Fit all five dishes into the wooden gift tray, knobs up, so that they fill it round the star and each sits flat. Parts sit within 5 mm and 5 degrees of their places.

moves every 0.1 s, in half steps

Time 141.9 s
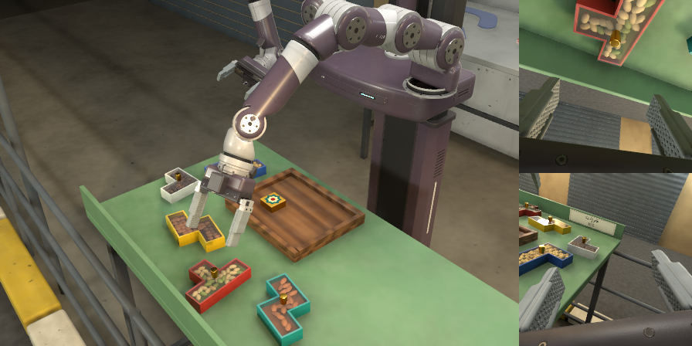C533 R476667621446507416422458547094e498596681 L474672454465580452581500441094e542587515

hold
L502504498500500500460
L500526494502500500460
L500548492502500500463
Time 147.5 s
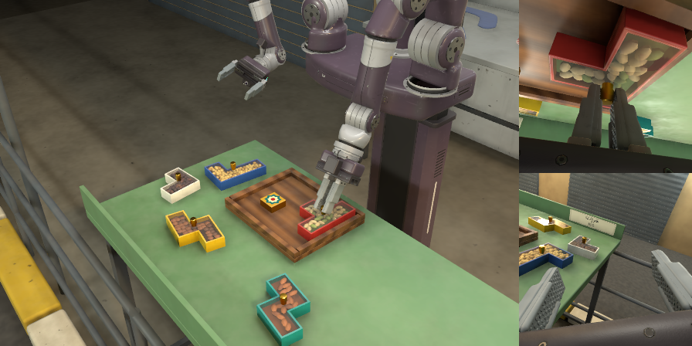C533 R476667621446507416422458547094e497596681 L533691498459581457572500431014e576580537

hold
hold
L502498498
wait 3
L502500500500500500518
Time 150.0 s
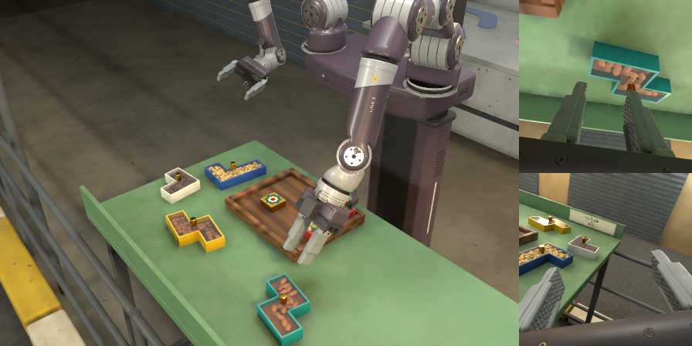C533 R476667621446507416422458547094e497596681 L515684448450581470553501415041e566581500

L471506420498512502500
L479510440
L487512462
L492508482
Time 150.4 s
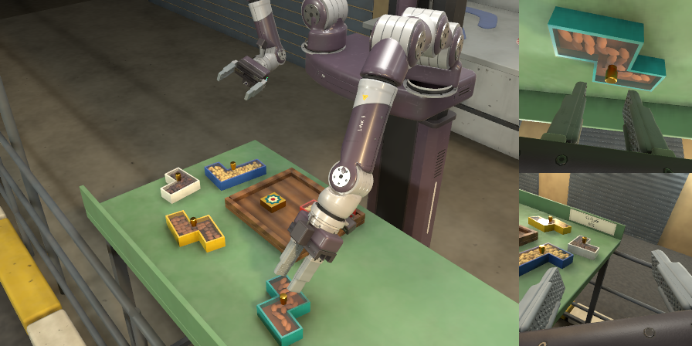C533 R476667621446507416422458547094e498596681 L510686435448581472548500412041e565590492

hold
hold
hold
hold
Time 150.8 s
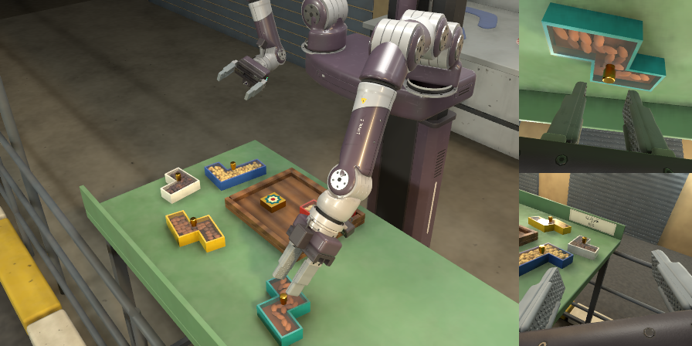C533 R476667621446507416422458547094e498596681 L510687434448581471548500413041e565591492

hold
hold
L500496502
hold
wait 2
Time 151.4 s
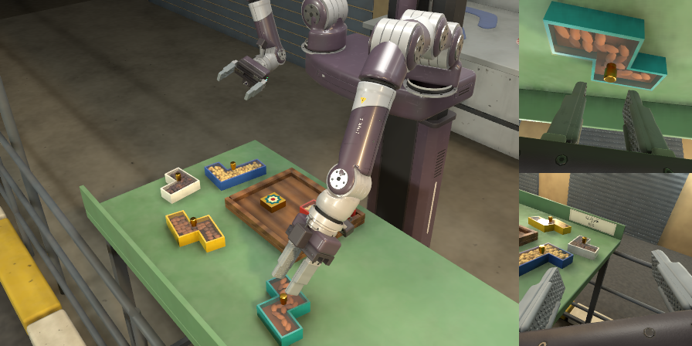C533 R476667621446507416422458547094e498596681 L509687434448581471548500412041e564591492

L496512498500502500500
L492524494500502500496
L492528494
L496524496500500500497
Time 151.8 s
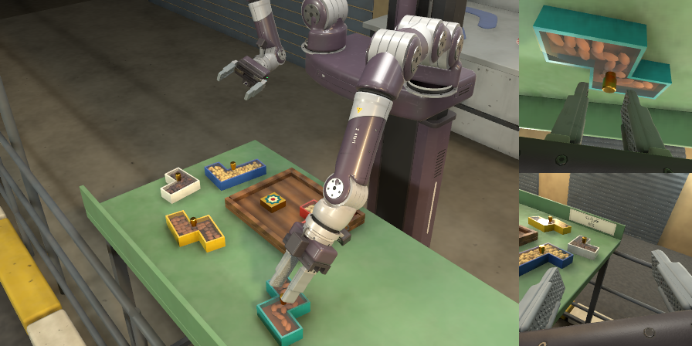C533 R476667621446507416422458547094e497596681 L508692433448581472548500412034e563595491

L498520498
L500516500
hold
L502502500
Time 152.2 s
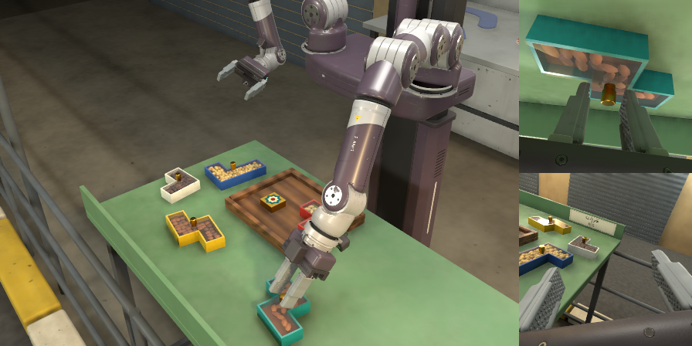C533 R476667621446507416422458547094e498596681 L507695433448581472548500412034e563599491

hold
L502498500500500500466
hold
hold
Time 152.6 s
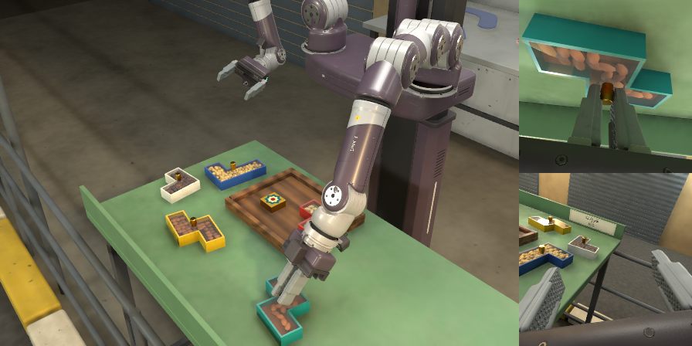C533 R476667621446507416422458547094e498596681 L507695433448581472548500412014e563599491

hold
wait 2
L502476504
L504452512
L505436540500498500500
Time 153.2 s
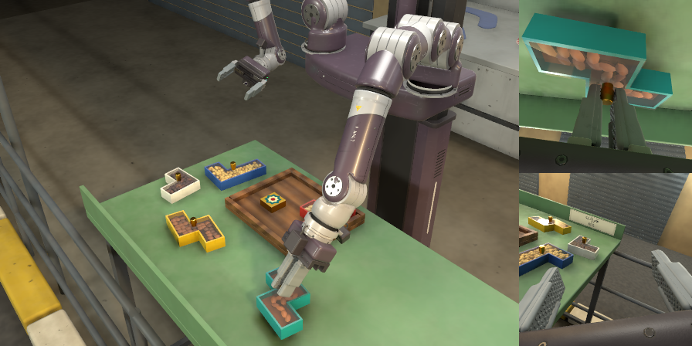C533 R476667621446507416422458547094e498596681 L508689435448581472548500412014e563594492

L509434570500496500500
L511450594500494500500
L513472608502494500500
L514490614502492500500
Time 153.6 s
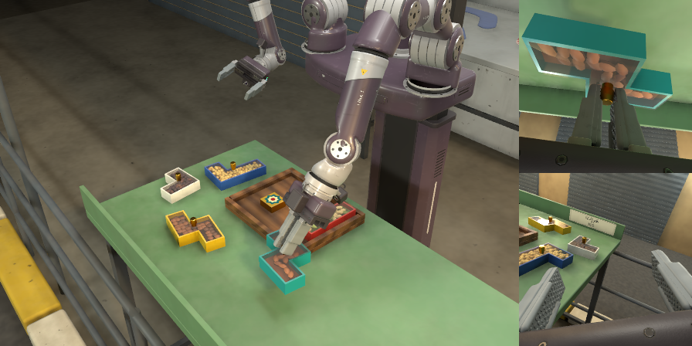C533 R476667621446507416422458547094e498596681 L509680454449581469552500415014e563578503

L514498616502492500500
L516500616500492498500
L516500614500492498500
L515504610502492500500
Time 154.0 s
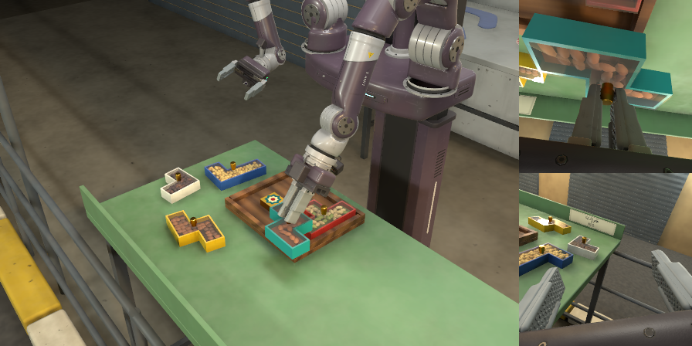C533 R476667621446507416422458547094e497596681 L512680479452581465558500419014e567575522

L513506602502494500500
L511510582502496500500
L507514556
L504510528
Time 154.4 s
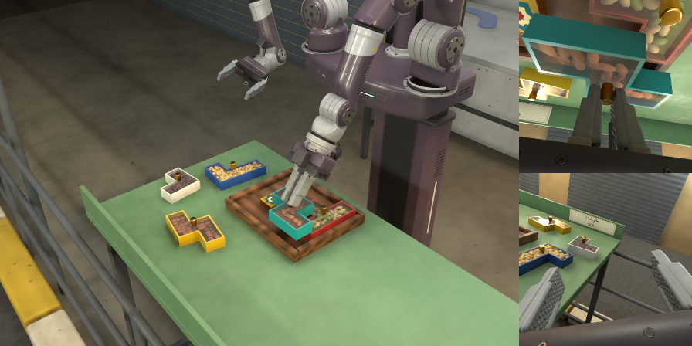C533 R476667621446507416422458547094e497596681 L514682494453581465560500420014e571577535

hold
L502498500500500500500
hold
hold
hold
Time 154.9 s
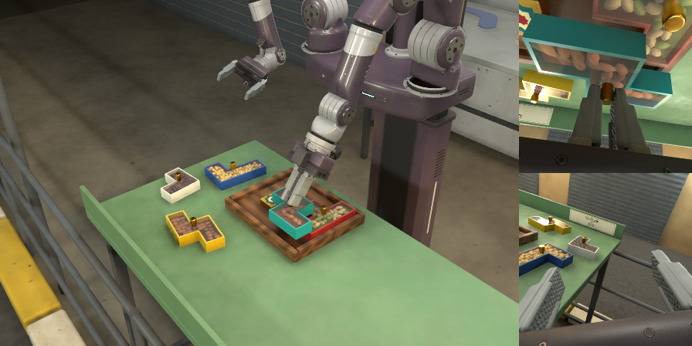C533 R476667621446507416422458547094e497596681 L514682494453581465560500420014e571577535

hold
hold
hold
L504500498
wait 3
L500500500
L498504500
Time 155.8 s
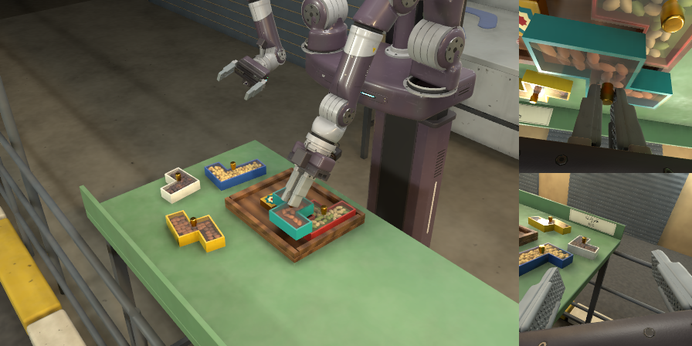C533 R476667621446507416422458547094e497596681 L514683494453581465560500420014e571577535

L498516500
L500526500
L502528500
L504526500
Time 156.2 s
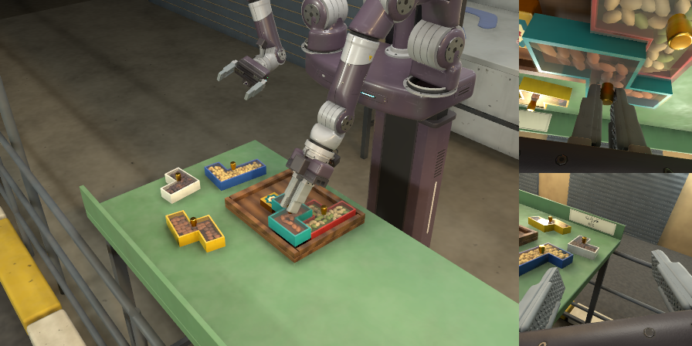C533 R476667621446507416422458547094e497596681 L513688494453581465560500420014e569581534

L504520500
L502514500
L502508500
hold
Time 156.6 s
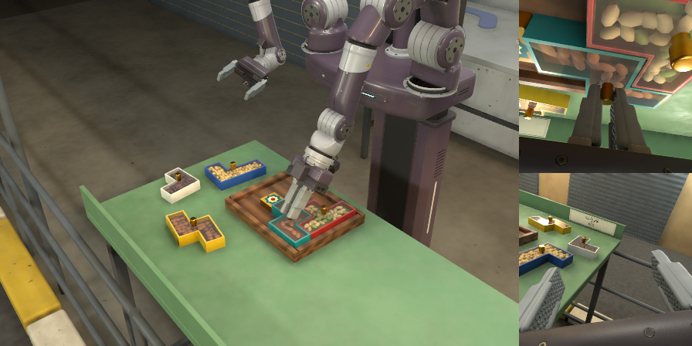C533 R476667621446507416422458547094e497596681 L513691494453581465560500420014e567583533

hold
L504500498500500500518
hold
hold
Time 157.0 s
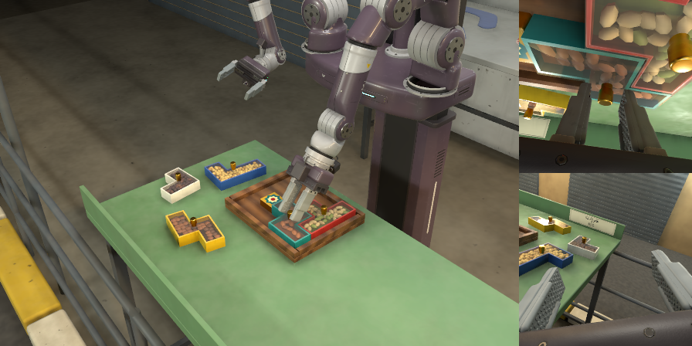C533 R476667621446507416422458547094e497596681 L513691494453581465560500420032e567583533

hold
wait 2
L490480500
L474462502500498500503
L442462501500496500500
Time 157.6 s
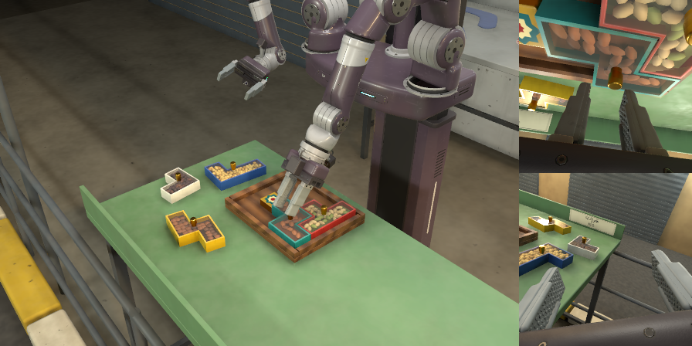C533 R476667621446507416422458547094e497596681 L509687494454581464561500421035e567581534

L412472503500494500505
L394484505500494500500
L388492504500494500504
L388496504500492500500
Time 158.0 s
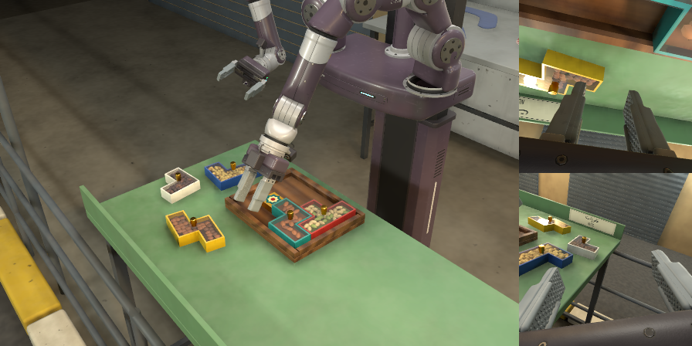C533 R476667621446507416422458547094e497596681 L486684495456581462565500424042e550579533

L390498505500492502500
L394500505500492502500
L400504505500494502500
L422510503
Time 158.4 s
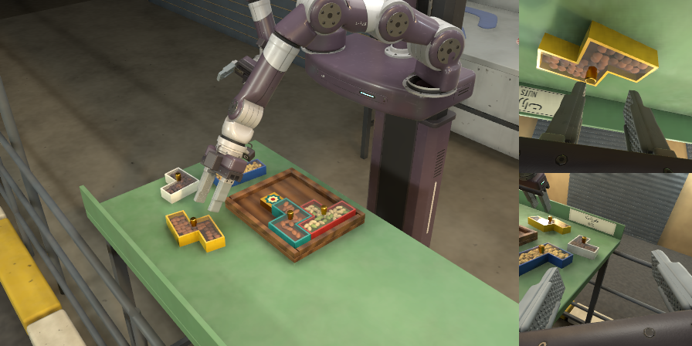C533 R476667621446507416422458547094e498596681 L464685496458582460569500428042e533585534

L448512501
L474506500
hold
hold
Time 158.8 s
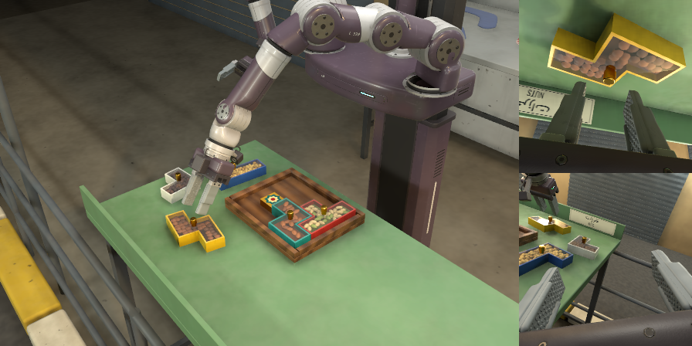C533 R476667621446507416422458547094e498596681 L459687497457581460569500427042e530591535

hold
L498510492500498500500
L494522488500498500494
L494528488
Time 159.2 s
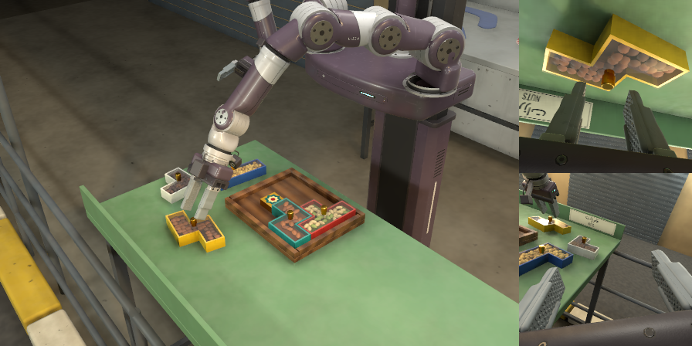C533 R476667621446507416422458547094e498596681 L458690495458581460569500428036e530594534

L496524492498500502492
L498520496
L500516498
L502508500
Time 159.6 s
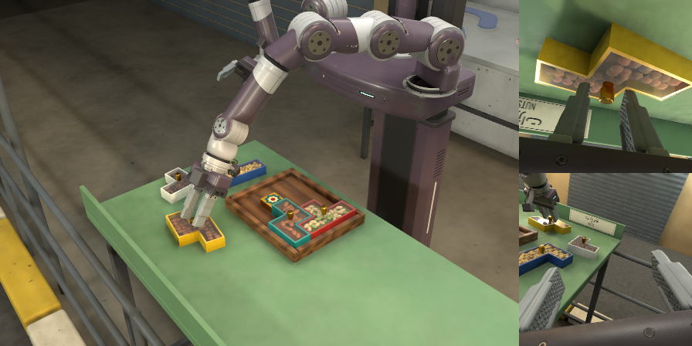C533 R476667621446507416422458547094e498596681 L457695494458581459569500428034e529599534

hold
L502498500
L504498500500500500466
hold
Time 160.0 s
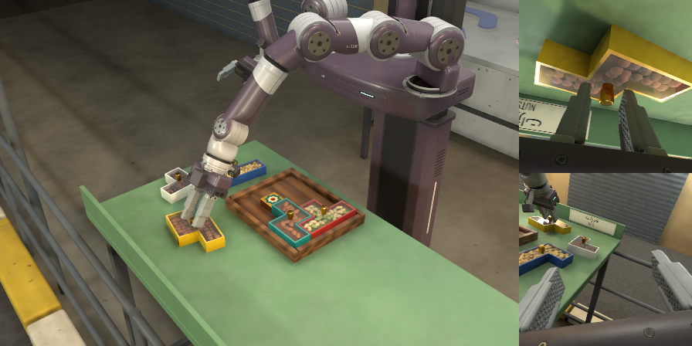C533 R476667621446507416422458547094e498596681 L457695494458581459569500428017e529600534

L502498500
hold
hold
hold
L504478500
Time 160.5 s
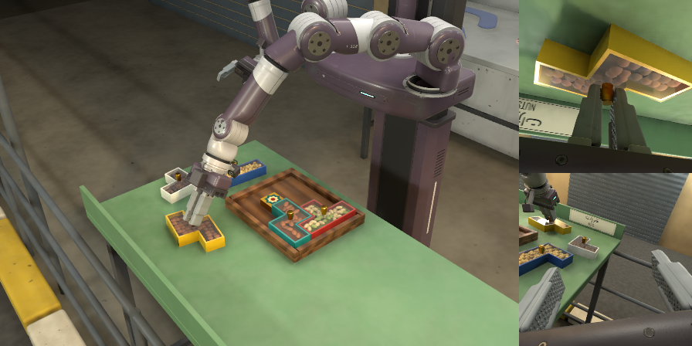C533 R476667621446507416422458547094e498596681 L457695494458581459569500428014e529600534

L508454502
L522430506500498500500
L542420513
L566430521500496500500
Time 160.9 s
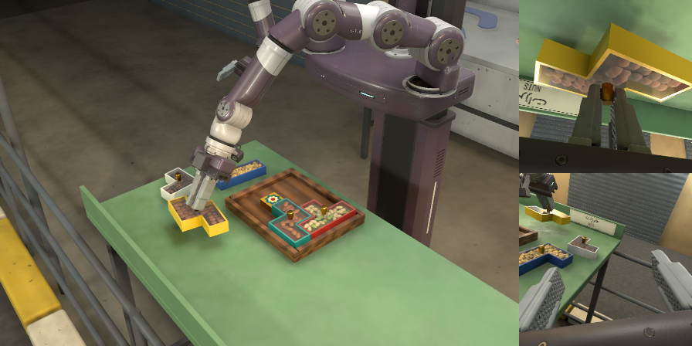C533 R476667621446507416422458547094e498596681 L461682496458581459570500428014e532586535

L586448529500494500500
L598470533500492500500
L604488533500490498500
L606496533500490498500
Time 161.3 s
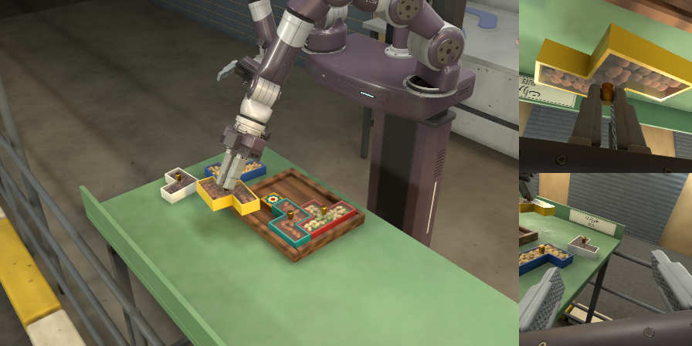C533 R476667621446507416422458547094e497596681 L480675502460580456573500432014e541572539

L604498533502490500500
L604500533502490500500
L604500533500490500500
L604502533500490498500
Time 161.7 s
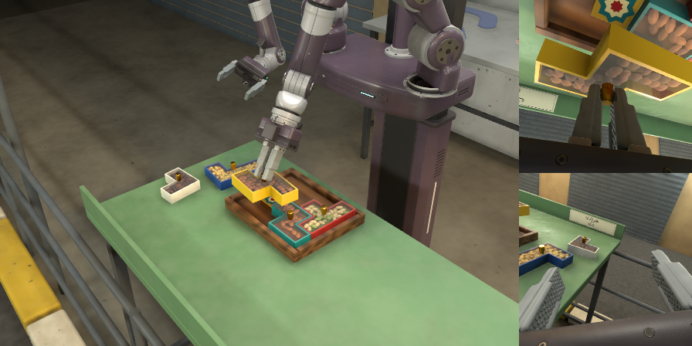C533 R476667621446507416422458547094e497596681 L501675510462580454578501437014e550565544

L602504533500490498500
L598512533500490500500
L588522529500492500500
L562530519
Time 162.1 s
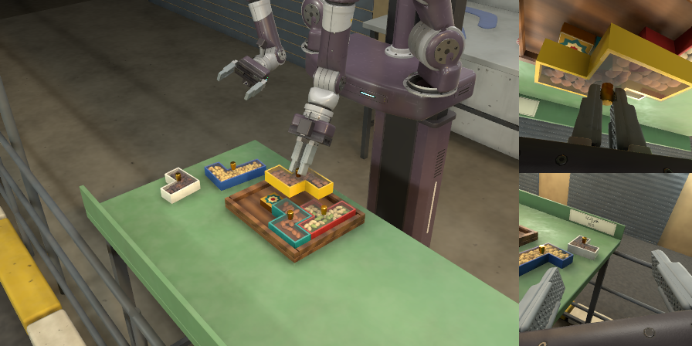C533 R476667621446507416422458547094e497596681 L521678517465581452582500442014e555564548

L534532508
L514520504
L506506502
hold
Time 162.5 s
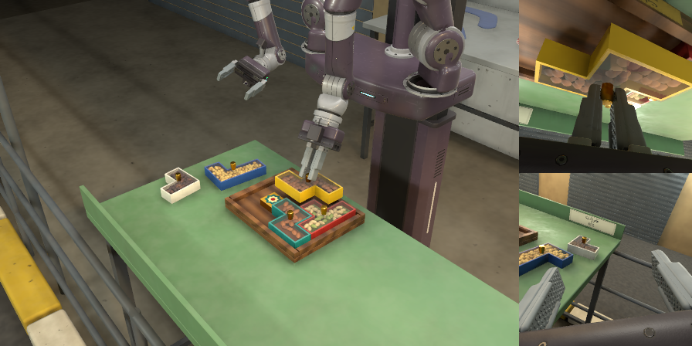C533 R476667621446507416422458547094e497596681 L525682519466581452582500443014e553567548

hold
L502502498
L500506498
L500514500
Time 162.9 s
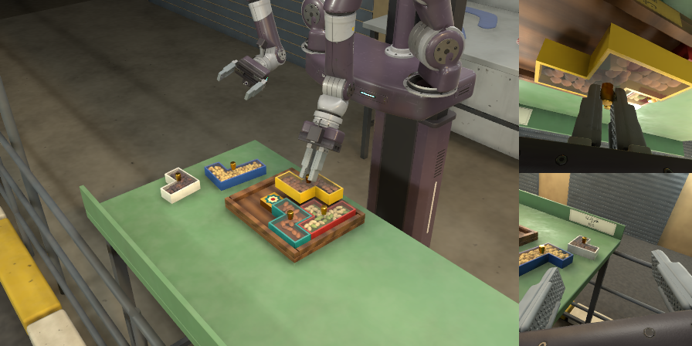C533 R476667621446507416422458547094e497596681 L525683518466581452582500443014e553568548

L502520500
L502522500
L502520500
L504518500
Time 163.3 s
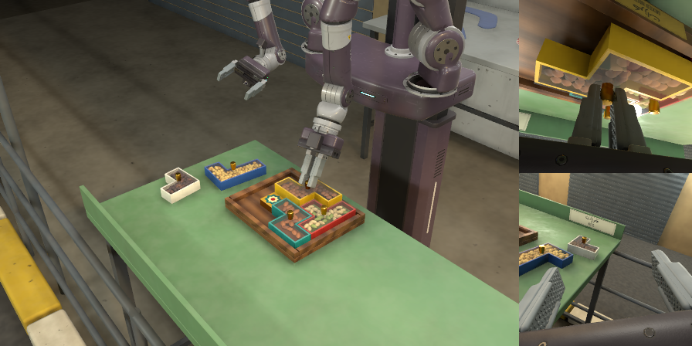C533 R476667621446507416422458547094e497596681 L525688518466581452582500443014e550573548

L504516500
L502514500
L502512500
hold
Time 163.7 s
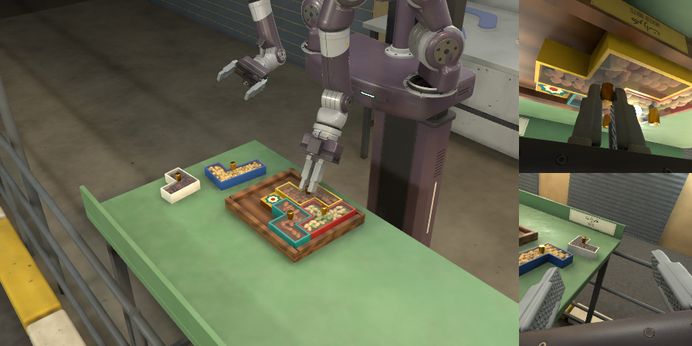C533 R476667621446507416422458547094e497596681 L525691518466581451582500443014e548576547

hold
hold
L502502498500500500518
hold
hold
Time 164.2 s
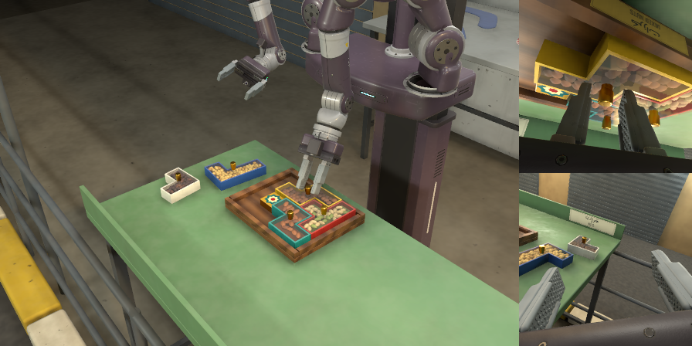C533 R476667621446507416422458547094e497596681 L525692518466581451582500443032e548576547

hold
L502498500
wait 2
L502480498
L500462500
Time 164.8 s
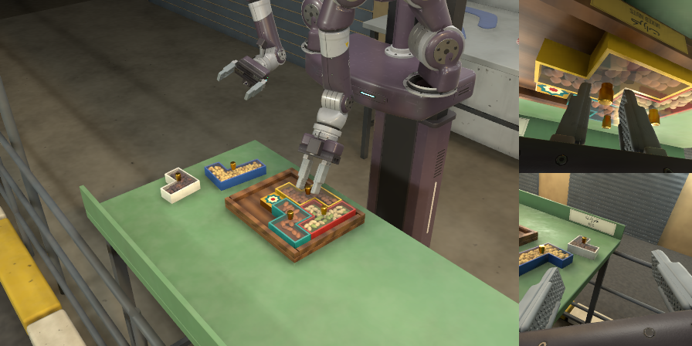C533 R476667621446507416422458547094e497596681 L525690518466581451582500443032e549575548

L488462512
L472470524500500500503
L451482539
L435492553
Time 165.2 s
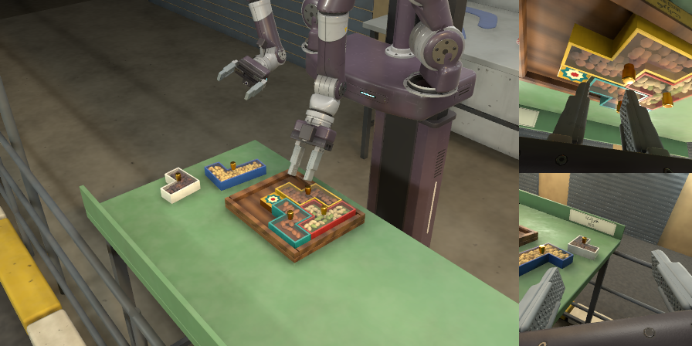C533 R476667621446507416422458547094e497596681 L519684524466581451582500443035e549569553

L427498559502502498500
L425498561502502500506
L423498563502502500500
L425500563
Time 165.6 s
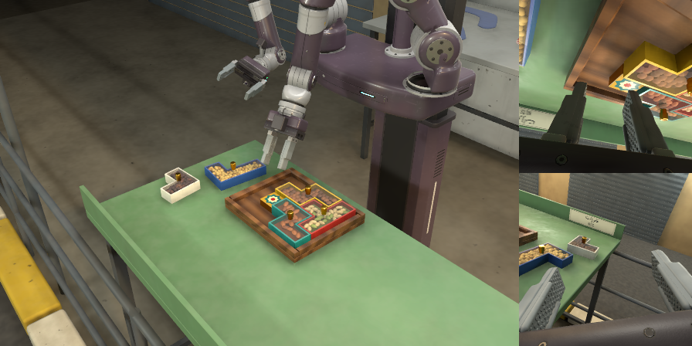C533 R476667621446507416422458547094e497596681 L503684537467581452582499442041e543571563

L425500563502502500500
L425500561
L429502557502502500500
L437506553
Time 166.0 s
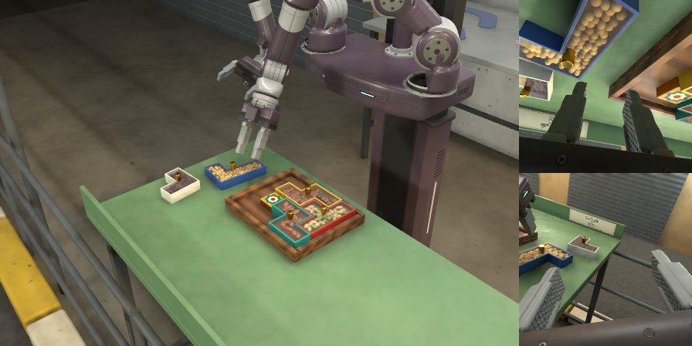C533 R476667621446507416422458547094e497596681 L486684551467582453581499442041e538576572

L453510539502502502500
L470512526
L486508510
hold
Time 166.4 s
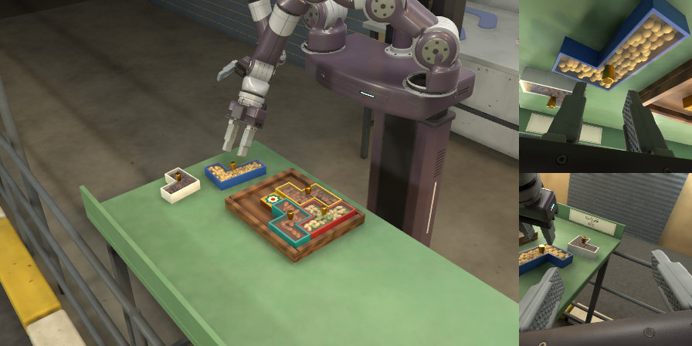C533 R476667621446507416422458547094e497596681 L479687557466582454581500441041e535581575

hold
hold
hold
hold
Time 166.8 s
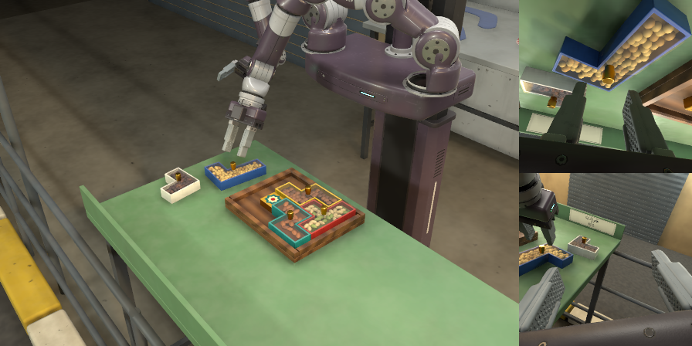C533 R476667621446507416422458547094e497596681 L479687557466582454581500441041e535581575

L498512492
L494524486500500500496
L494528486
L494524492500500500493
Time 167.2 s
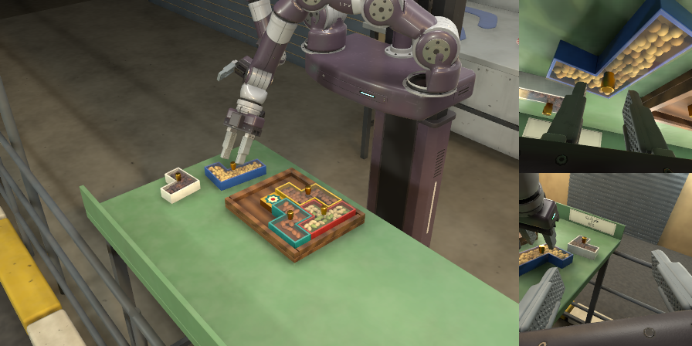C533 R476667621446507416422458547094e497596681 L477692555467582454581500441041e533585574

L498522496
L500518498
hold
L502500500
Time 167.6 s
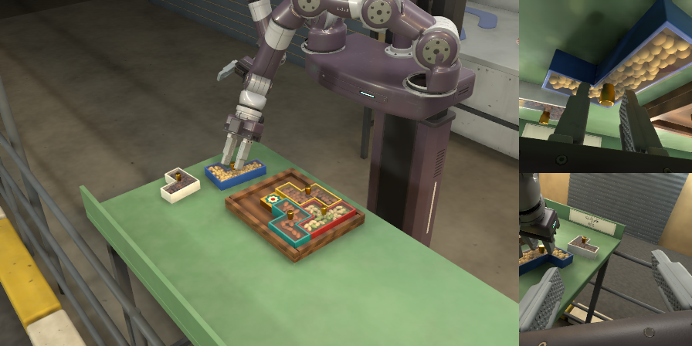C533 R476667621446507416422458547094e497596681 L477695554467582454581500441034e531589574

hold
L502498500500502500466
hold
hold
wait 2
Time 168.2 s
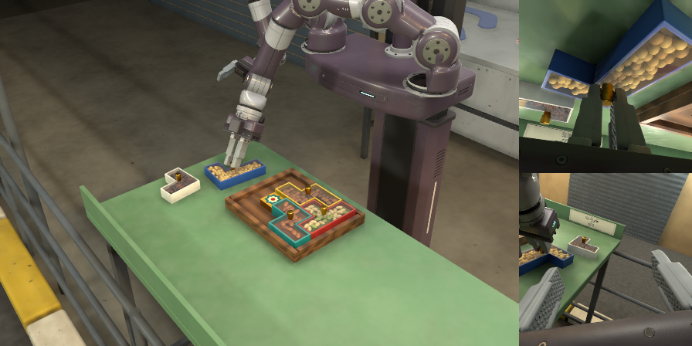C533 R476667621446507416422458547094e497596681 L477695555466582454580500440014e532588574

hold
L504476496
L506454490500502500500
L512440474500518500500
